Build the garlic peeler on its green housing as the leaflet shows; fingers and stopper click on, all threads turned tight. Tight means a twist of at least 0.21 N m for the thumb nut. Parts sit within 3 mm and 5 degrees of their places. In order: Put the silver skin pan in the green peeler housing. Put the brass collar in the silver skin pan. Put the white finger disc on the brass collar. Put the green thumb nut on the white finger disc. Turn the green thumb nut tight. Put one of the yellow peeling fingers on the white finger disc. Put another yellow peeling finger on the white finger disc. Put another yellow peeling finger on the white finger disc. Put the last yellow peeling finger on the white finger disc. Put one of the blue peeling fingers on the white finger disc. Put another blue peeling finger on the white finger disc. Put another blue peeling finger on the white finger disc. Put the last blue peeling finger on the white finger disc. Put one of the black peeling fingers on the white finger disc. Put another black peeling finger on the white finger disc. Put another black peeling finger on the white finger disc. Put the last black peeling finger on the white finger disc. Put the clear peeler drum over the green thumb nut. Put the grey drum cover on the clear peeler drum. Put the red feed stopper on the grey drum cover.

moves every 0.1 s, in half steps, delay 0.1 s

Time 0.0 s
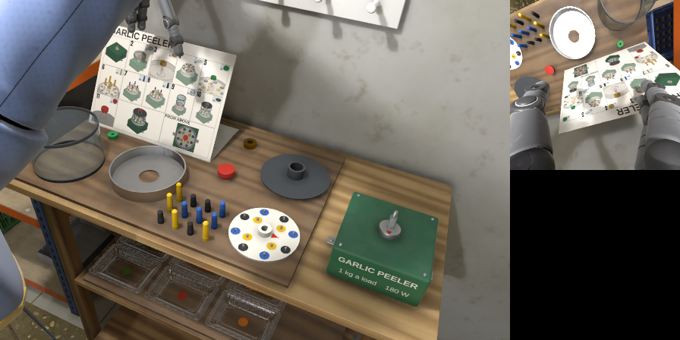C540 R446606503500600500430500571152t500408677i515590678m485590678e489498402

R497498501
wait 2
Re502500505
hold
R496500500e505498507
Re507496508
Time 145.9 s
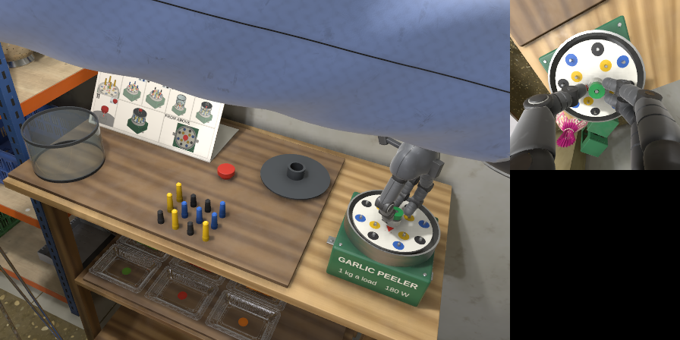C540 R585651406500600500577500564030t500473676i515524677m485528678e551531309

Ri500503500
R495486502i500498500
R497470501i500496500
R482458500501494498500t500504500i500496500m500495500
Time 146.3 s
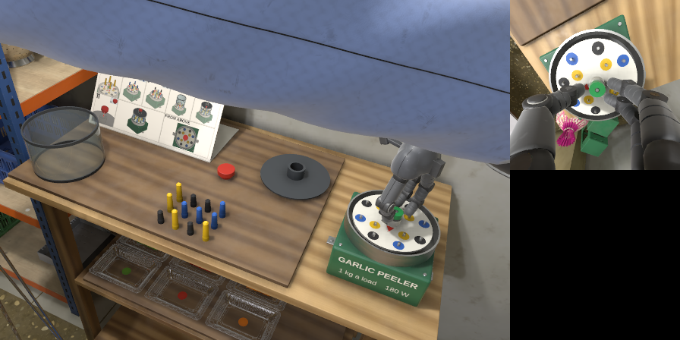C540 R585649406500600500577500564034t500471676i515529678m485527678e551531309

R452458501504486497500i500496500
R422472502505480498500t500505500i500496500
R404496501504480500500i500496500m500497500e495500470
R393514505504480500500t500503499m500497499
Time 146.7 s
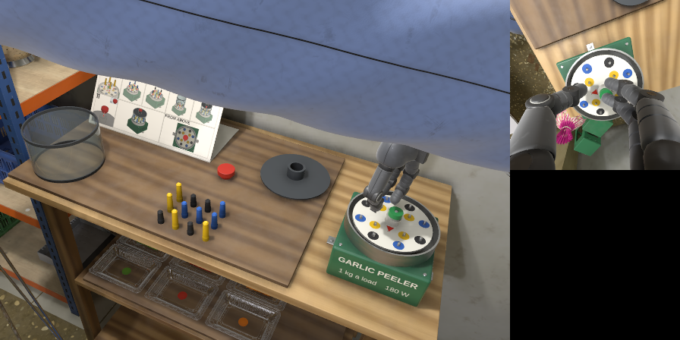C540 R573643406501600503569497572025t500476676i515525678m485523678e551528303

R391518505504480500500t500514495i500489497m500488497
R389520504506480501500t500504499i500498499m500497499
R390520503506480501500t500511496i500491497m500492497
R391520501506480501500t500492503i500504502m500506502e496514491
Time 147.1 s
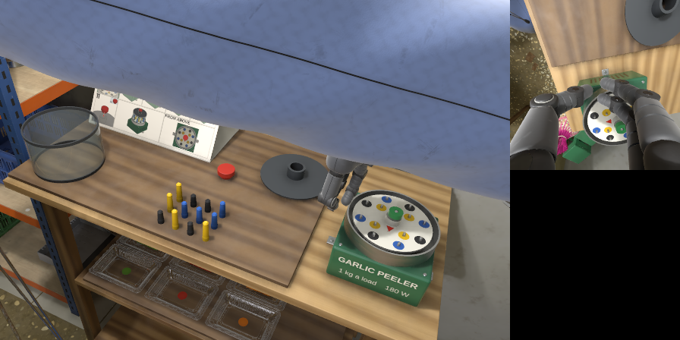C540 R550648407501600507557493582010t500484674i515518676m485516676e550531299

R390518503506480501500
R392518504506480501500i500505502
R392520504504480500500
R392520504504480502500
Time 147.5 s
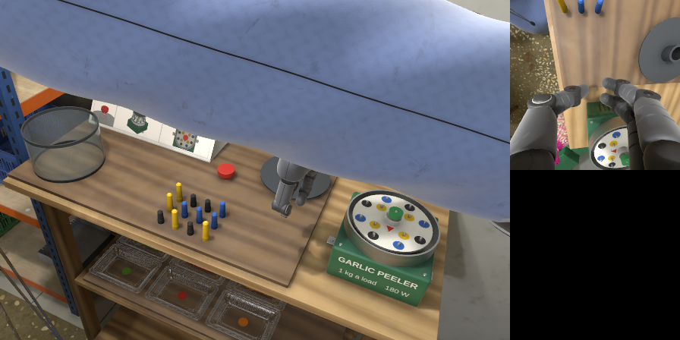C540 R527652408500599511545490589021t500478676i515521678m485521678e549534298

R389518504505480503500
R392520504505480503500e498524512
R392520504506482501500e498526517
R401524504506482501500e495532518
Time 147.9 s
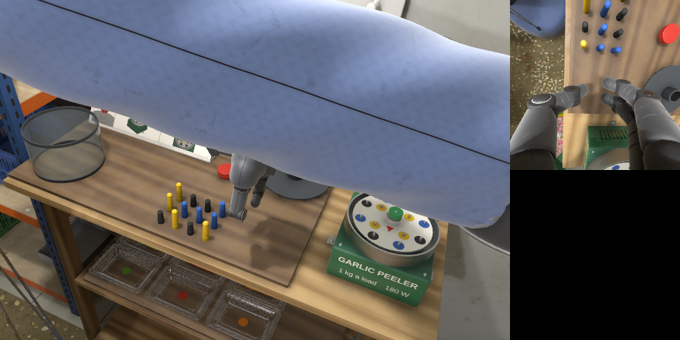C540 R504657409498599515531487594022t500477676i515521678m485521678e549540302

R416532501505482503500e493534510
R443534501504486502500
R471532498504490502500
R491522500
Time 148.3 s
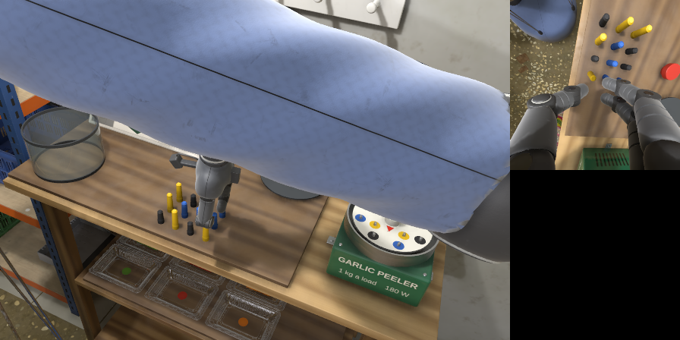C540 R488664410495598518520484597022t500477676i515521678m485521678e547547307

hold
R497500501
hold
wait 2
R497510501
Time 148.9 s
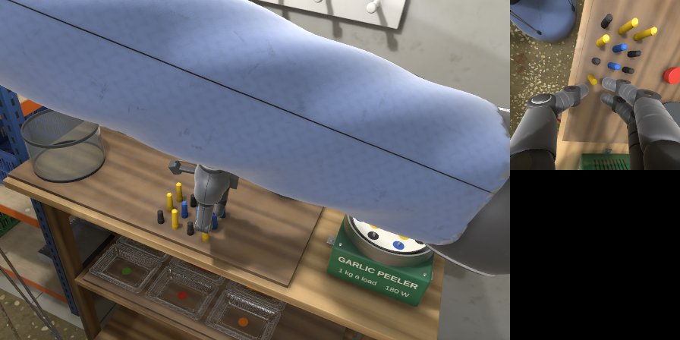C540 R488667410494598518519483597022t500477676i515521678m485521678e547549306

R495522502
R495528502
R495526502500498500500t500504500i500496500m500496500
R496518500t500505500m500495500
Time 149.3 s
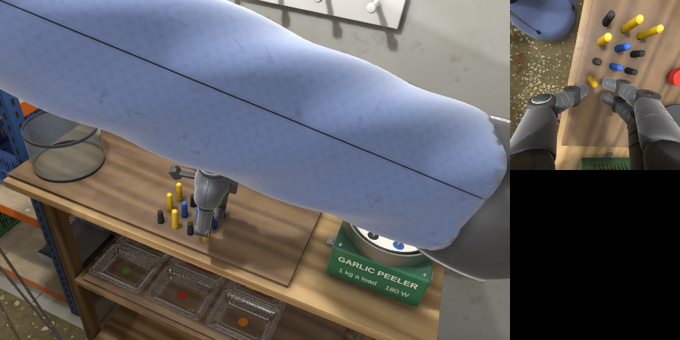C540 R488671410494598518519483597022t500477676i515521678m485521678e546552307

R497506501i500495500m500495500
Rt500505500i500495500m500495500
Rt500505500i500495500m500495500
Rt500505500i500495500m500495500
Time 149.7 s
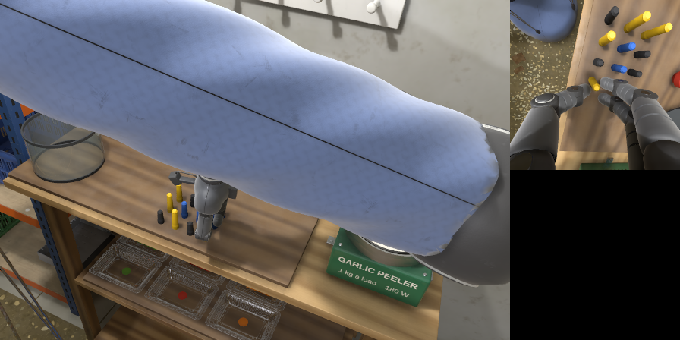C540 R488674410494598518518483597012t500482676i515517678m485516678e546553307

Rt500502500i500499500m500495500
Rt500499500m500495500
Rm500495500
Rt500517493i500486495m500489495
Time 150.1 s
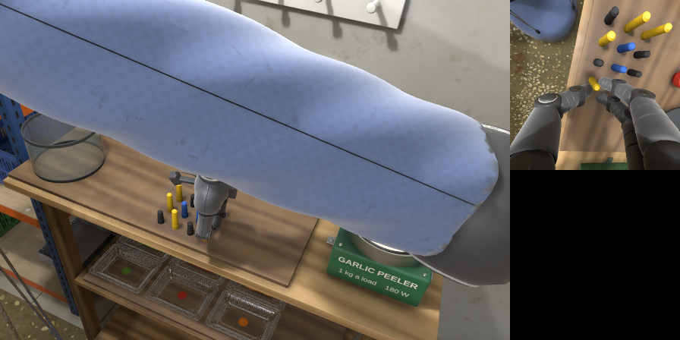C540 R487674410494598518518483597006t500485677i515515679m485510678e546553307

Rt500532482i500475488m500479488
Rt500542472i500466481m500472481
Rt500537474i500464480m500478486
R497494501t500536476i500463480
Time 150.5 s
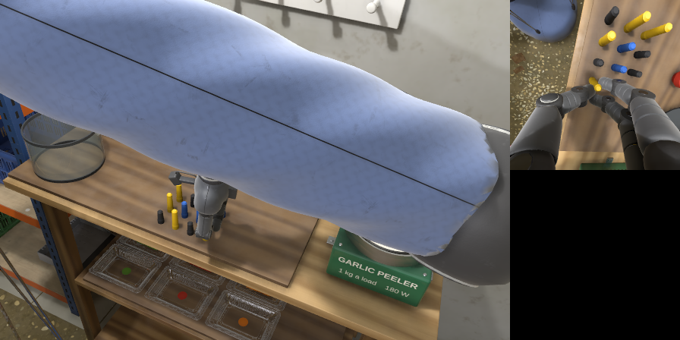C540 R487674410494598518518483597000t500490675i515515678m485499673e546553307

R498480499
R503462499500498500500t500535477
R529448497500492500500e508460481
R557442494500486500500e510444469
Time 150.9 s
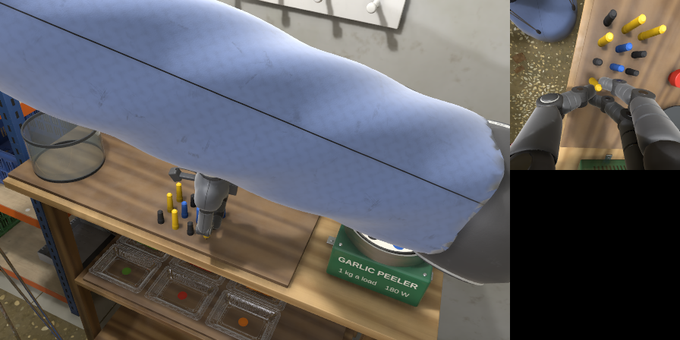C540 R488670410494598518517483597000t500491674i515515678m485498672e546552306

R583448489498484499500
R592456488498484499500
R599460489500486500500
R600460490500486500500i500462479
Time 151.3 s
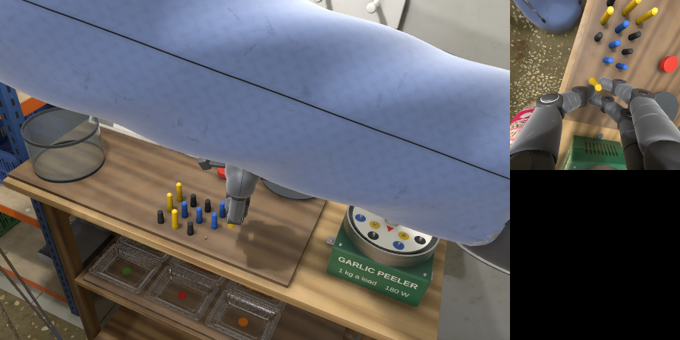C540 R504659408492598517506483598000t500491674i515515678m485498672e548541298

R601462488500484500500
R600462490500484500500e500464470
R600462490498484499500e501466480
R600460490499484497500e501472489
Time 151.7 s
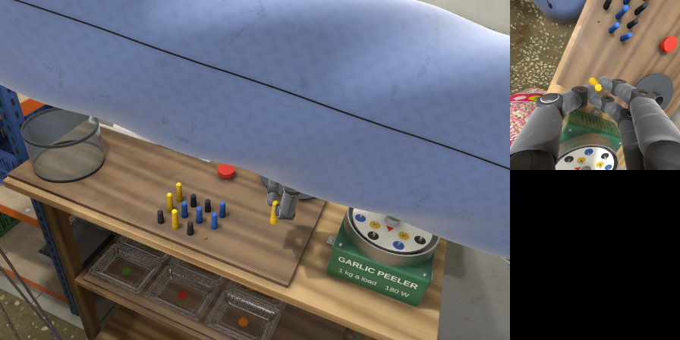C540 R527652405489598517495483598000t500491674i515515678m485498672e548533290

R600460490499484497500e501474489
R599460489500486500500e502478496
R599460489498486499500e504476505
R599462489499484497500
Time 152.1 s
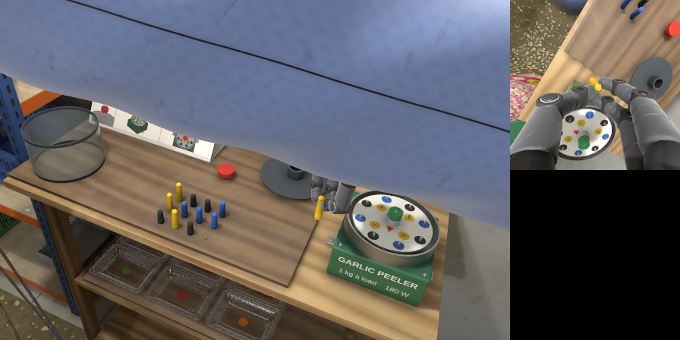C540 R549643403487598515483483597000t500491674i515515678m485498672e548527288

R599460489499484497500
R600460490499484497500
R599462489498486499500
R596466490498486499500t500534478i500461478
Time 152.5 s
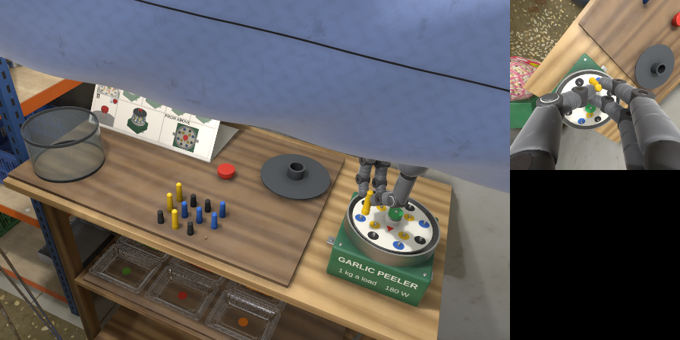C540 R572636400486598514472483594000t500491674i515515678m485498672e549522291

R583482492499486497500e507486538
R565500494499486497500e506482540
R533514497499490497500e505490532
R507520499499494497500e506500523
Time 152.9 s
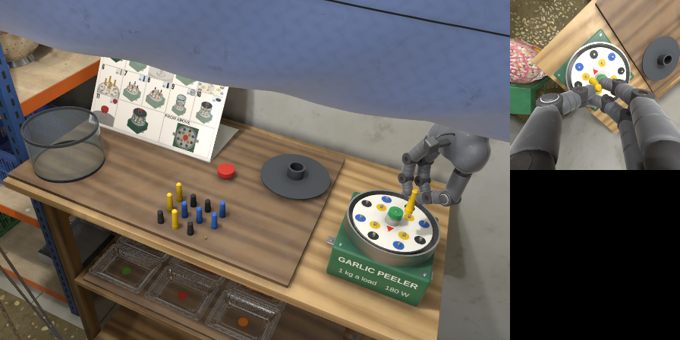C540 R591632398484598512462483591000t500491674i515515678m485498672e551518298

R496512498e500500509
hold
hold
hold
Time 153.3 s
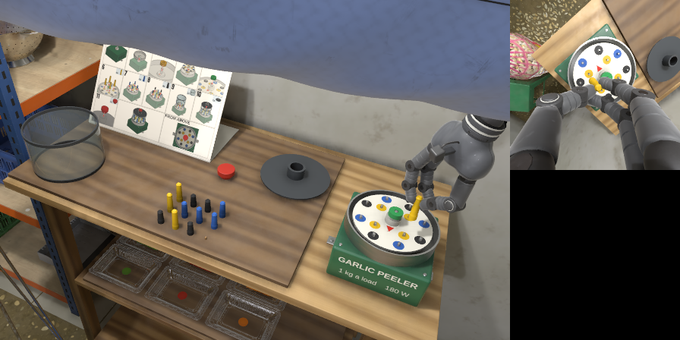C540 R592635398485598511459483590000t500491674i515515678m485498672e551517299

R497498501
hold
hold
hold
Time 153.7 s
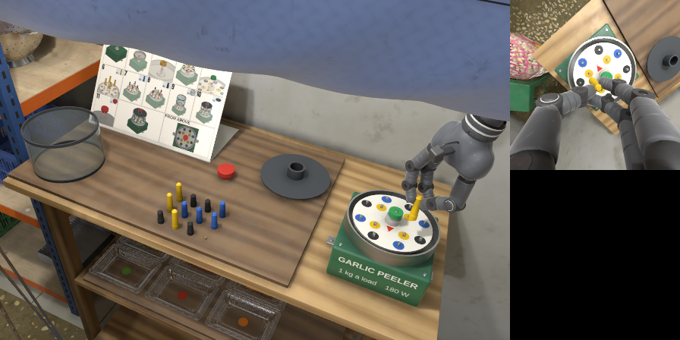C540 R592636398485598511459483590000t500491674i515515678m485498672e551517300

R495512493504500505500
R492528489507500508500
R493538487505500507500
R496536495t500534479i500461477
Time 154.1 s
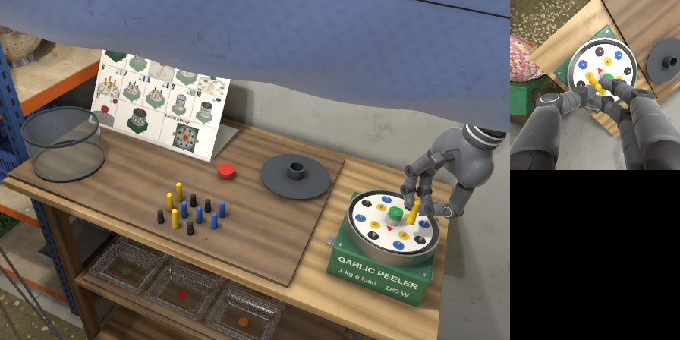C540 R592639397482597513460480589000t500491674i515515678m485498672e551519299

R496530500
R496518503
R496506500
hold
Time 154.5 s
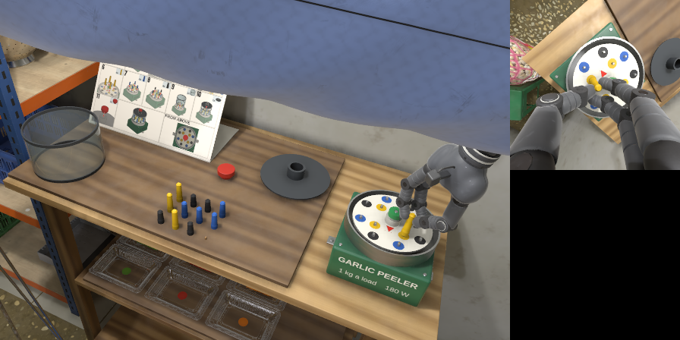C540 R591646396480597514460479589000t500491675i515515678m485498672e551523299

hold
hold
hold
R499512502
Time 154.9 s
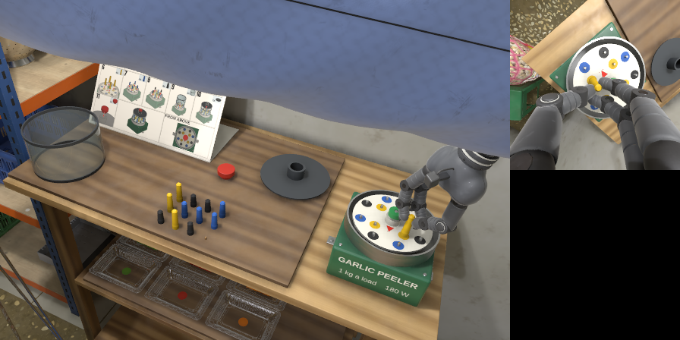C540 R591646396480597515460478589000t500491675i515515678m485498672e551523299

R499524502
R497520501t500536475i500464482
R499518502
hold
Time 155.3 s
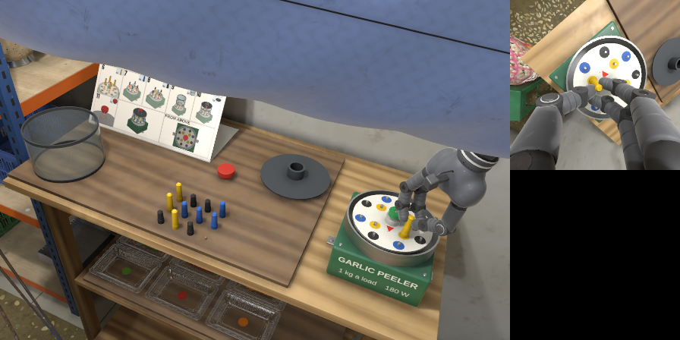C540 R591648396480597515460478589000t500492674i515515678m485498672e551524300

hold
R498510504
R498502504
R498494504
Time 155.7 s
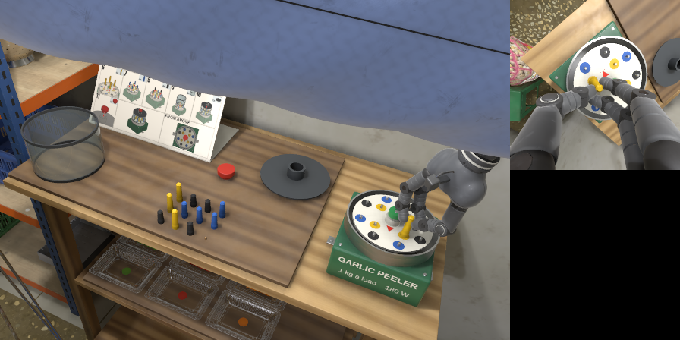C540 R592648396480597515460478589000t500492673i515516678m485498672e551524301

R498490504
R498488504
hold
hold
